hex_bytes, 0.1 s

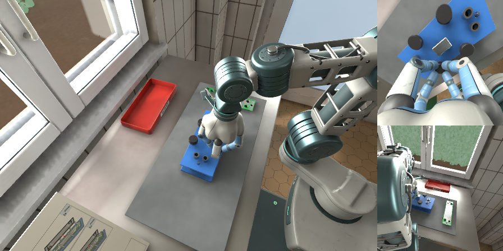R 82 542 314, -1 100 0, 95 1 -30, 20, tips 0 -19 158, 18 0 157, 0 21 159, -19 0 157. Base. Camera 1570, -1 81 59, 100 2 0

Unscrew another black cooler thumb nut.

8008017D8800800800D688007E77FB8208007FB8008227F77E6800807800800800
